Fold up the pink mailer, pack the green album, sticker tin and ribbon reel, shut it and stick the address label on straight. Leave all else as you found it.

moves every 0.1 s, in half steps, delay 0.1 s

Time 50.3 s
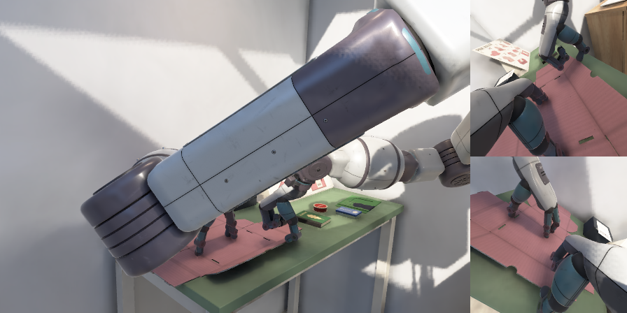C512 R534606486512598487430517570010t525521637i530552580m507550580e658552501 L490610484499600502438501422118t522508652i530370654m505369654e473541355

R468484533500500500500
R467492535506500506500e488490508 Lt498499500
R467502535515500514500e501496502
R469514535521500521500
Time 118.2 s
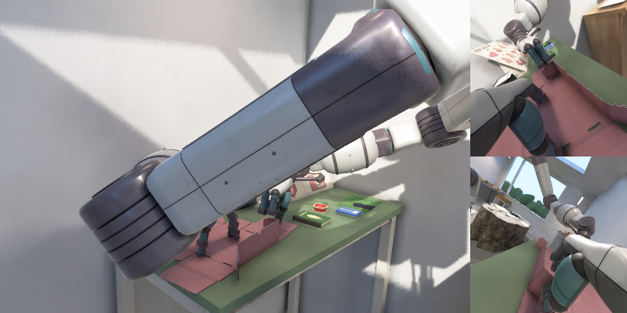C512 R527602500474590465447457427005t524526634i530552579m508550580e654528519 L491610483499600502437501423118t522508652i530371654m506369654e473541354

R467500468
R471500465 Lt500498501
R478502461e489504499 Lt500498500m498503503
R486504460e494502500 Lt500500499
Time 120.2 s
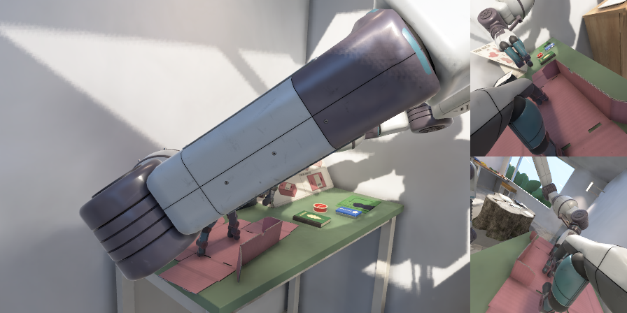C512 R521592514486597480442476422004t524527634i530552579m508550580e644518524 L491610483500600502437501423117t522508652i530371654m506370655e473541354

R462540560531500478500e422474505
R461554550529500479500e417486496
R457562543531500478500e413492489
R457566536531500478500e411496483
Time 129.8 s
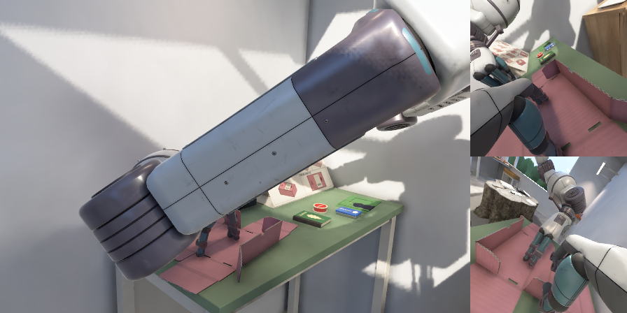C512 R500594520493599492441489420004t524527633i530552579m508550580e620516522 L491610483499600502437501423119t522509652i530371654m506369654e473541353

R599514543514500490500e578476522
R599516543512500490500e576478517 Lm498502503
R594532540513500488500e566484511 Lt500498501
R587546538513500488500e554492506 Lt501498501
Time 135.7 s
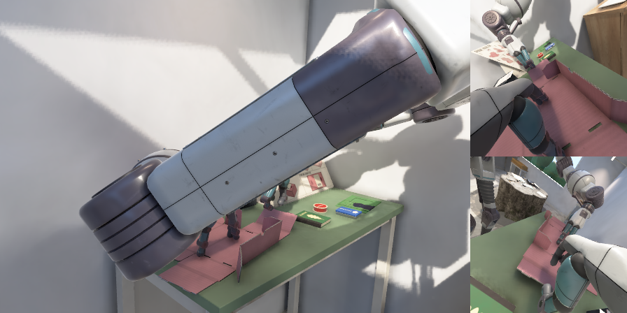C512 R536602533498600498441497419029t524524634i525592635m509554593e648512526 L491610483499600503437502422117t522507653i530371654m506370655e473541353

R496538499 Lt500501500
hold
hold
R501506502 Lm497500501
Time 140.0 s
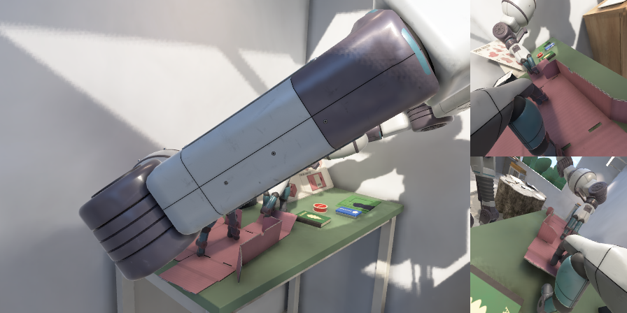C512 R536611533496600495441493420029t524524634i525592635m509554593e646517524 L491610483499600502437501423118t522508652i530371654m506370655e473541354

R488500487i500495500
R484498482t500504499i501495500
R482494481i501495500 Lm498500501
R482490482t500503500i501495500
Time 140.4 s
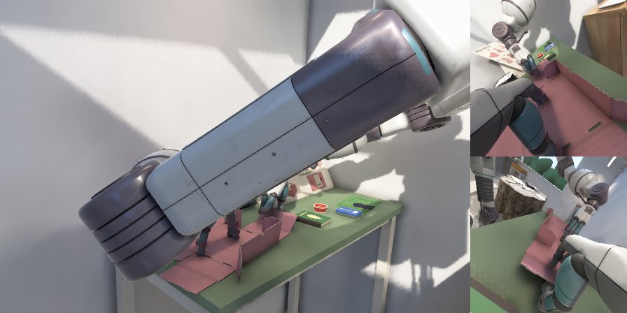C512 R534610530496600495442494419020t524529633i525585635m509554593e646518524 L491610483500600503437502423117t522508652i530371654m506370655e473541353

R483486484t500503500i500495500
R485484486t500498500i500495500
R489486491i501495500
R492488494i501495500
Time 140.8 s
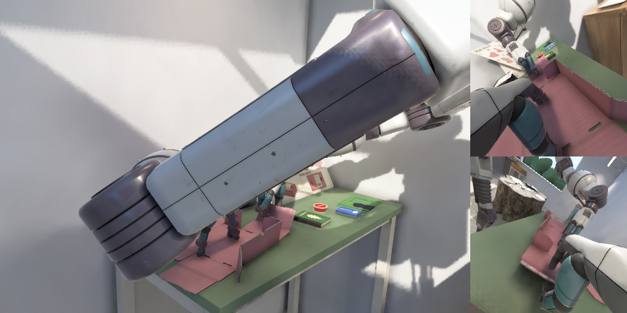C512 R531606526496600495442494419017t524529633i526579635m509554593e645517525 L491610483500600502437502423118t522508652i530371654m506370655e473541353

R495494497i501496500
R496496501i500496500 Lm497500501
R499498504i500496500
R500496506i500496500
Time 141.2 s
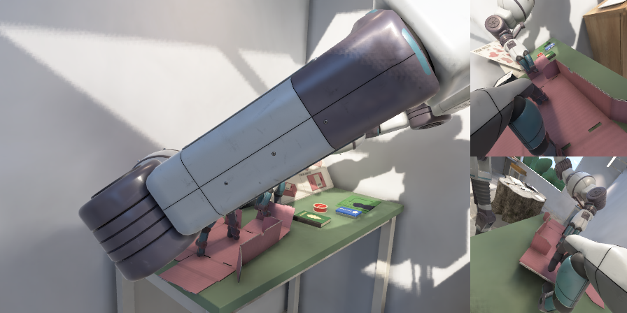C512 R531604526496600495442494419016t525528633i527574635m509554593e645516525 L491610483499600502437501423118t522508652i530371654m506370655e473541353

R502498508i501496500e501490502
R502502508i501496500e499492502
Ri501496500 Lm498500501
R499504504i499500500
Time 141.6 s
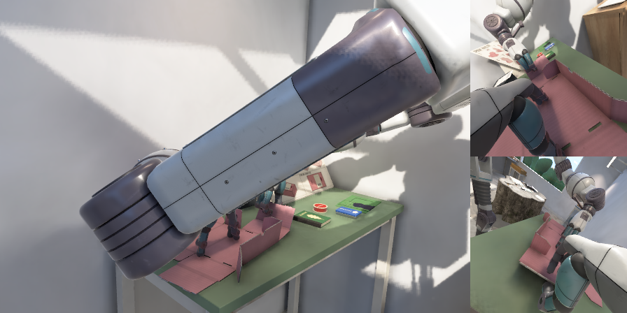C512 R531604527496600495442494419013t524528633i528568635m509554593e646514525 L491610483499600502437501423118t522508652i530371654m506370654e473541354

R501492510t500506499i500497498m500500498 Lt500500499
R504480513t501514496i502490493m500500496
R500468506t502520493i504484489
R492460494t502517493i503486491m500500496 Lt500500501
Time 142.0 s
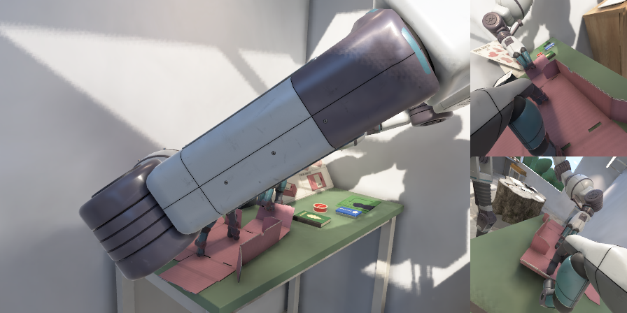C512 R532601528496600495442494419000t525537631i529561631m509554590e647514526 L491610483499600502437501423118t522509651i530371654m506369654e473541354

R483454480t501518493i503484492m500500496 Lm498501502
R477452472t501518493i503483491m500500496
R469456461t502519491i504481488m500500496e488478508
R464462457t502521490i504481486m500500496e480478508
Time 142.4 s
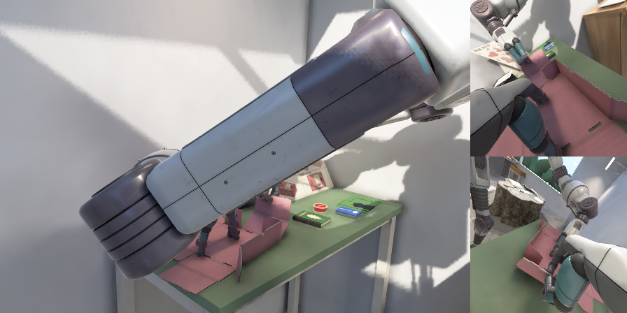C512 R528591523496600495442493419000t525541632i529560634m509554585e647511527 L491610483499600502437501423118t522509652i530371654m506369654e473541354

R467474460506500494500m500500496e475478508
R473484466514500490500m500500496
R474492470517500487500 Lm498501503
R474494470517500487500i505481484m500501498
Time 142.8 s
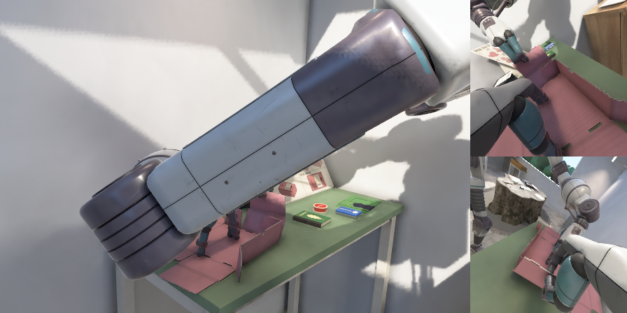C512 R523586515500600501441501419000t524542632i529560634m509554580e643506528 L491610483499600502437501423118t522509652i530371654m506370654e473541354

R470498463515500489500
R467500460512498490500 Lm498500502
R477502472506498494500
R488506489 Lt500500499
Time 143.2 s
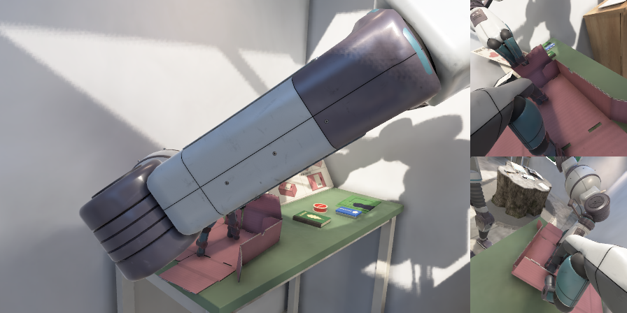C512 R518585508508599511442514420000t524542632i529560634m509555579e635503529 L491610483500600503437502422118t522508652i530371654m506370655e473541353

hold
hold
Lm498501501
hold
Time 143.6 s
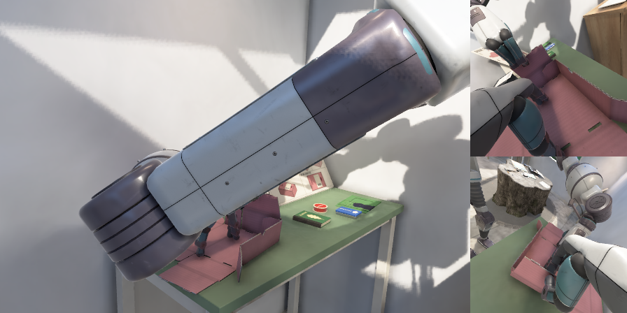C512 R517585507509599512442515420000t524542632i529560634m509555579e633503529 L491610483500600502437502422119t522509651i530371654m506369655e473541353

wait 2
R511508524494500502500t502515494i504485488e517498501
R525510541491500505500t500505498i501494496
R530512549486500508500t500499500i500500501
R525514541481498512500i500501500
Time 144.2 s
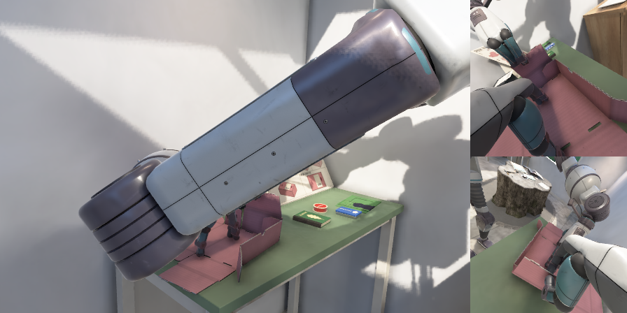C512 R520585510507599510441512420000t524542632i529560634m509555579e636502529 L491610483499600502437501423119t522509651i530371654m506369654e473541354

R521514535479498515500t500499500
R521516533479500515500t500499500i500501500
R522522539t500497500i499503501
R525528542494500502500t500493500i498510501m500499504
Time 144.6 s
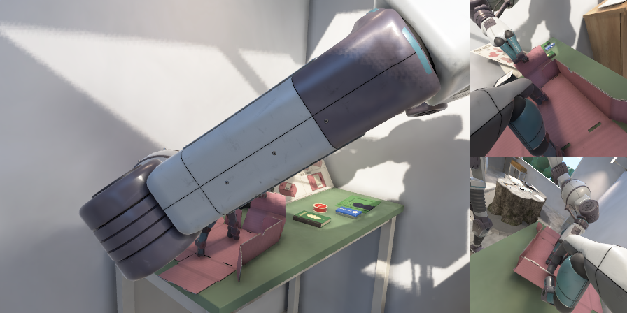C512 R524587517497600497442496419000t524540633i528561635m509555579e644508528 L491610483499600502437501423119t522509651i530371654m506369654e473541353

R521526535t500491500i498516500m500498508e510502499
R514518525t500491501i498517500m500499510 L499526498
R507492515t500491502i498514500m500500508 L499512498
R500466506t499491506i498512500m500501506 L497492497t500500501e487482512
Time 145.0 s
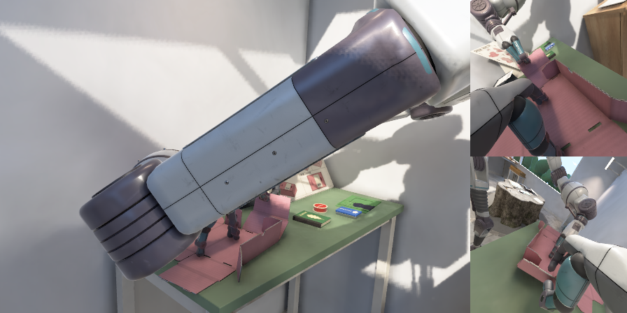C512 R529591523496600495442493419015t524530633i526577635m509553586e647509527 L491610483499600502437501423119t522509651i530371654m506369654e473541353

R496446501t498493507i499509500 L493466492t499504501e480470504
R495444489502502499500t498496504 L487442485m500502501
R492444467503506497500t500499500m500500501 L482422474t500503500m501500499
R485450444505508494500t501501497 L481418464m502499499
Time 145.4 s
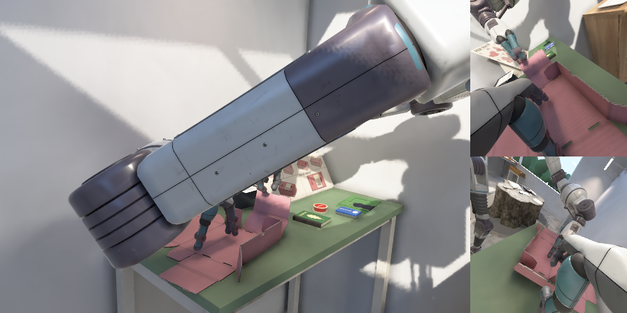C512 R529581524496600495441494419031t522521640i525590635m509554592e649505529 L489604481497600499437497422119t521513652i530371654m504370656e470537353

R480454429506510494500t502502496e497470509 L478416461
R477458432506512494500t501502496e492468509 L477422465
R486476454t501502497 L485452477
R495492483t500502498 L493482492
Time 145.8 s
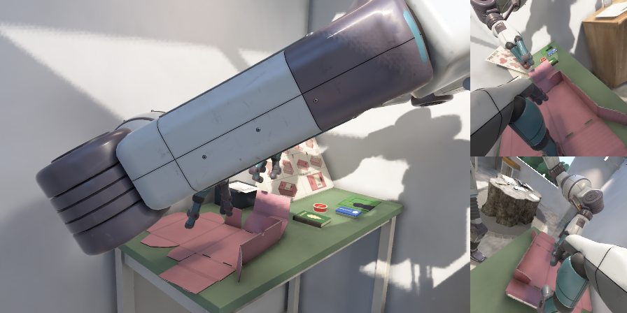C512 R525571511500600500436500423029t524523635i525591635m509554593e649499531 L485586474496600498437496422119t522514652i530371654m506370655e465529346

Rt500502499 L502504499
hold
hold
hold
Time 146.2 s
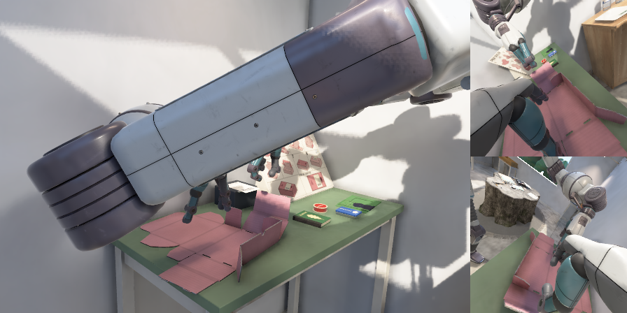C512 R524570509500600500435500424027t524525634i525591635m509554593e648498531 L484584473497600497437496422119t522514652i530371654m506370655e464528345

hold
R501502496 L501506498
R503502495 L501508498
hold
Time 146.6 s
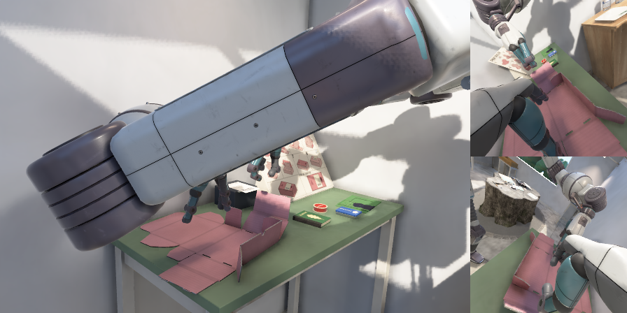C512 R524569509500600500435500424027t524525633i525591635m509554593e648498531 L484584473497600497437496422119t522514652i530371654m506370655e464528345

hold
hold
hold
Li498499500m500509500
Li495499499m500543491
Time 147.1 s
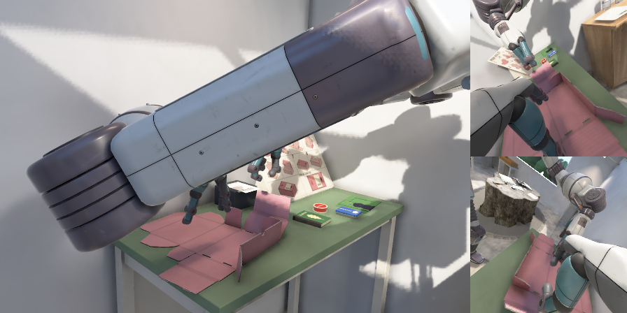C512 R524569509500600500435500424027t524525633i525591635m509554593e648498531 L484584473497600497437496422119t522514652i530371654m506370655e464528345

L500502500i493499499m501568464
Li494500499m502558443
Lm501529451
Li498500500m501507476
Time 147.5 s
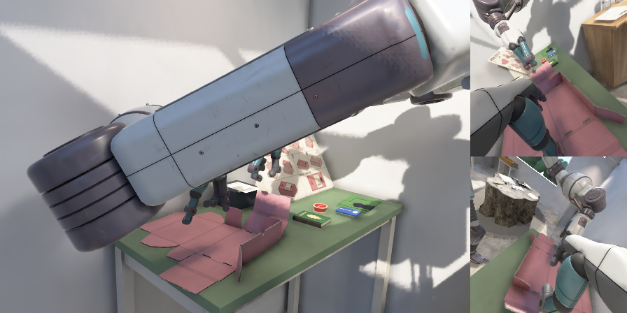C512 R525570509500600500435500424027t524525633i525591635m509554593e648498531 L484584473497600497437496422089t522514652i524370653m507439618e464528345

Lm501501493
hold
hold
Ri500501500
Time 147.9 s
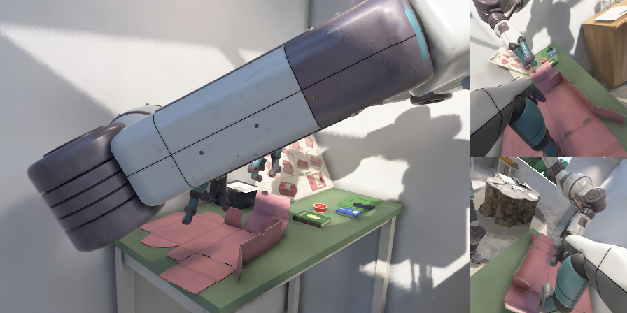C512 R525570509500600500435500424027t524525633i525591635m509554593e648498531 L484584473497600497437496422085t522514652i522370653m508445594e464528345

Rt500497505i500506507m499500506
Rt500486516i500518517m498507529
Rt502472519i502530517m497537553
Rt498469512i502527509m502563550
Rt498477502i502508502m501560530
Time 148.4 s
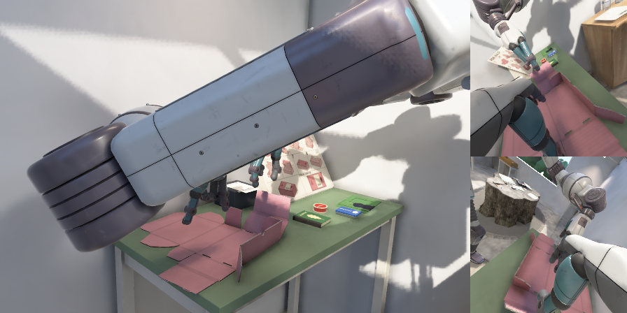C512 R525570508500600500435500424058t525510650i527617652m507560625e648498531 L484584473497600497437496422085t522514652i522370653m508445593e464528345

Rt497489498i503503500m499540507
Ri503503499m498520500
Rt499498499
hold
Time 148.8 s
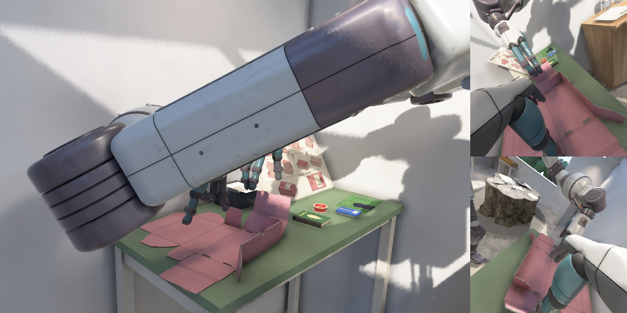C512 R525570508500600500435500424119t522487652i530628654m507626655e648498531 L484584473497600497437496422085t522514652i522370653m508445593e464528345

Ri500501500
hold
hold
R481512485500498500500t500509502i500493501m500497500 L506498486503500497500t500498501i500503501
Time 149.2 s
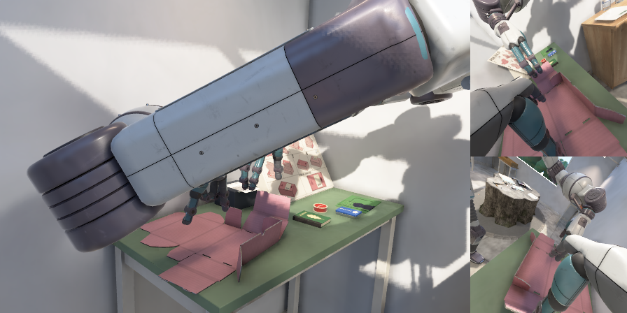C512 R525570508500600500435500424119t522487651i530630653m506630654e648498531 L484584473497600497437496422085t522514652i522370653m508445593e464528345

R463522469500494500500t500513502i500490501m500493500 L512496471506500494500t500494501i500506502
R454530458500492500500t500515501i500489500m500491500 L513496460508498493500t500491501i500509501
R455530461502492499500t500512500i500490500m500490500e446516494 L512494463510498493500t500489501i500510501
R457536463502492499500t500504500i500495500m500490500e448516493 L512492463510498493500t500489501i500509500
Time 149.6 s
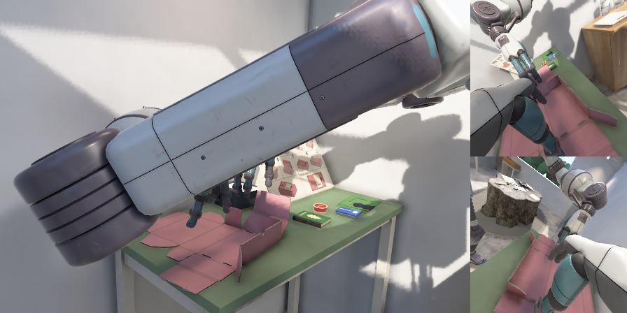C512 R518574503500600500438500422098t522501653i530617654m506622654e642501530 L487584468500600502438502422074t522507653i522380655m508445593e464529338

R461540468502494499500t500503500i500495500m500495500e449518490 L517496466508500491500i500509500
R467548473500496500500i500496500m500495500e457524488 L520500469508500491500i499510500
R470550478502496499500t500503500i500499500m500499500 L523500474510498491500t499499498i499510498
R477556480t500507500i500497500m500497500 L525504473510498491500t499495499i500510492
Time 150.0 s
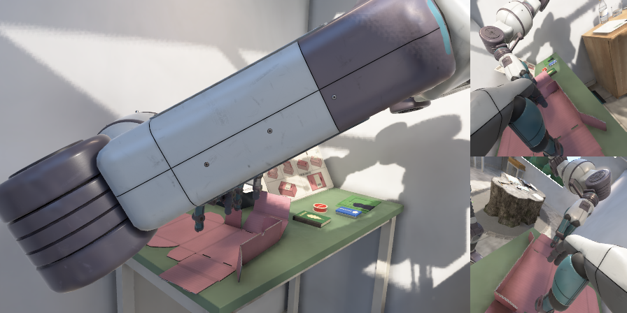C512 R510582497501600501441501419086t522506653i530611654m506614654e631505528 L490582461506599508438510422058t522497654i521392655m508445593e465529328

R480560483t499500500i500499500m500497500 L527504473510498493500t500492500i502510487
R486556488502500501500t500498500 L527502473510498493500t500492498i503509484e507500456
R489554491 L528504477510500491500t501491492i503509489
R491552492502500499500 L530508482510500491500t502489485i501503495
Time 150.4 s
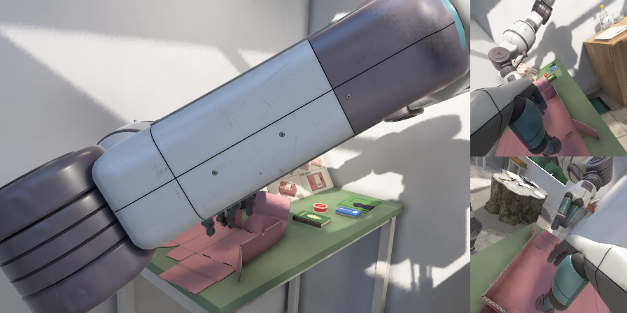C512 R506594494502600502442503419083t521507653i530610654m506611654e625511525 L496583456511598515440519422041t522488652i524407638m508445593e467530319

R492550494t500499500e482516489 L533512490510498491500t502490482i500502498
R493542496502500499500 L534514494510498493500t501491488
R498538501 L534512496508498493500t499497502i501506498m500500498
R501536498 L536514495508500493500t499503503i500501500m500500499
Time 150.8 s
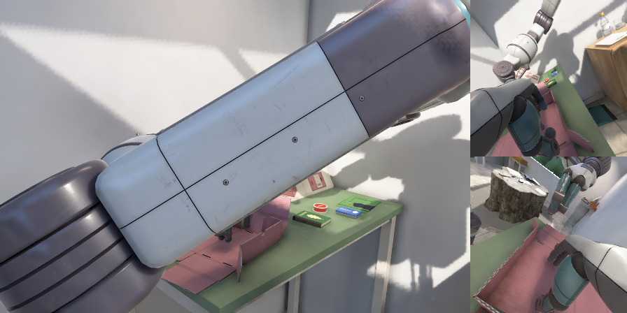C512 R504604493503600503442504419084t521506653i530610654m506611654e622515523 L503585454516596522442527423027t524475634i525410635m508445593e470532313

R502530499 L536514495508500493500t501499498
R500520500 L534512496510498493500t501498495m500500501
R500516500 L534512494510498493500t500499498i500501500
R500522500 L534516494508498493500t500498498i500499500
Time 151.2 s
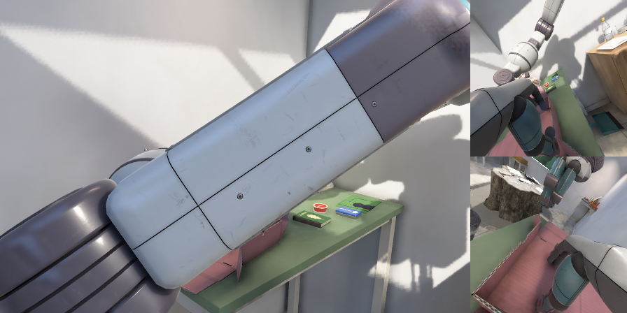C512 R505608493502600502442503419083t521506653i530610654m507610654e621518522 L510587453520594528444535424025t524474634i525411635m508445593e473536310

R501526502i500501500m499501501 L534516496508500493500t500499499i500499500
R502532501 L535514498510500493500
R502536501i500503500 L530512497508498493500
Ri500503501 L516508499505498494500
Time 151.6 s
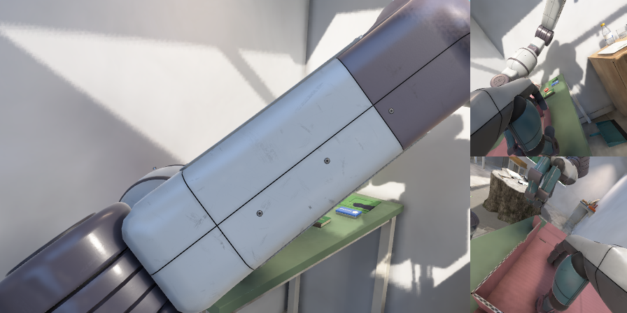C512 R504609492500600500442500419082t521506653i530608654m507608654e621519521 L518590452525591534447542427025t524473633i525411635m508445593e477539307

Ri500504501m498503502
Rm498504502
Ri500505500
Ri500506500m498505501 L495498506
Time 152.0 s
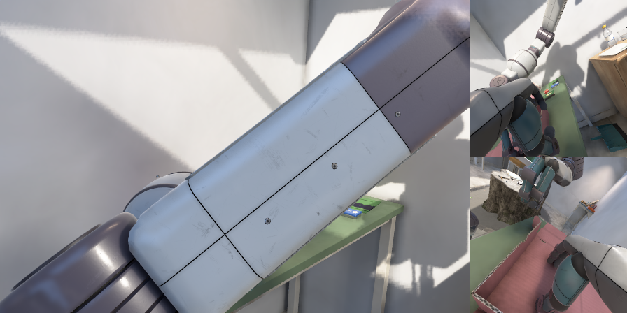C512 R504608492500600499442499419082t521505653i530607655m506608654e622520521 L520591452526590535448544427025t524473633i525410635m508445593e478541305

Ri500507500m498506501 Li504508504m499502491
Rm498506502 Li505514495
Ri501507500m498506502 Li505514494m499503492
R501536502i501508500m499506502 Li503514493m500503494
